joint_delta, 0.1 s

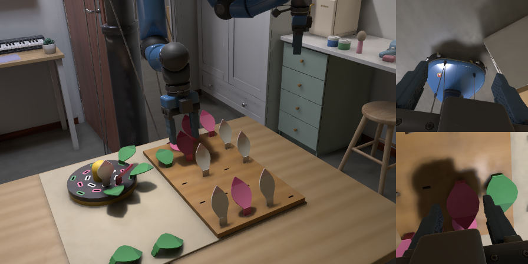R joints 63 -2 108 2 -98 -13, 254 -547 83, 9 -11 -99, -77 -64 0, 60. L joints -22 32 82 0 -113 21, 571 22 191, 0 0 -100, 0 -100 0, 94. Torso joints 747. Base. Camera 488 -1477 581, -18 87 -45, 98 19 -3

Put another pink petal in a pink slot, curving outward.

R500499478500523499500 B500500500
